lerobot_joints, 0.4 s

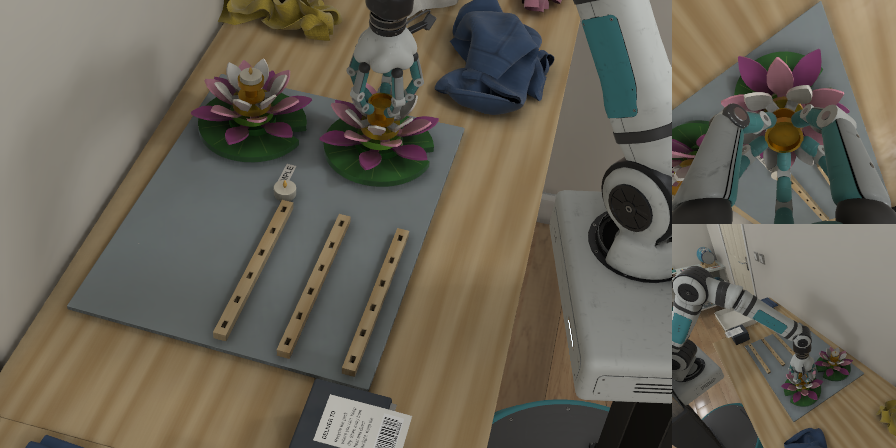R joints 48 28 102 0 50 -127, 415 -400 122, 0 0 -100, 19 98 0, 41, tips 0 -29 146, 27 -9 146, 17 23 146, -17 23 145, -27 -9 146. Torso joints 622. Base. Camera 479 1027 1246, 0 -71 -71, -100 -3 3
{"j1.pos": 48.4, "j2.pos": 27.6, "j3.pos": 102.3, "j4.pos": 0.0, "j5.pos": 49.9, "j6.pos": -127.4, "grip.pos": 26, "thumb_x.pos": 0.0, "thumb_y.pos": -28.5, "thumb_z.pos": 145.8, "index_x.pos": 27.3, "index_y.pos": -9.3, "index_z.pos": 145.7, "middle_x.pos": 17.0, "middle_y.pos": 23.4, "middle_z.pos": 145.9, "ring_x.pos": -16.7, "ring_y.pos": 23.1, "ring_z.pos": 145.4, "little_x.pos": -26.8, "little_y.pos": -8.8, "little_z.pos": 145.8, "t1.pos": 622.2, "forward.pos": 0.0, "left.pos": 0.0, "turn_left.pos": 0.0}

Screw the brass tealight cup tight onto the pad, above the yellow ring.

{"j1.pos": 48.3, "j2.pos": 27.6, "j3.pos": 102.3, "j4.pos": -0.2, "j5.pos": 50.0, "j6.pos": -79.0, "grip.pos": 17, "thumb_x.pos": 0.0, "thumb_y.pos": -21.9, "thumb_z.pos": 143.1, "index_x.pos": 18.2, "index_y.pos": -5.9, "index_z.pos": 141.8, "middle_x.pos": 10.8, "middle_y.pos": 15.0, "middle_z.pos": 141.3, "ring_x.pos": -11.8, "ring_y.pos": 16.1, "ring_z.pos": 141.8, "little_x.pos": -17.7, "little_y.pos": -5.9, "little_z.pos": 142.0, "t1.pos": 622.2, "forward.pos": 0.0, "left.pos": 0.0, "turn_left.pos": 0.0}
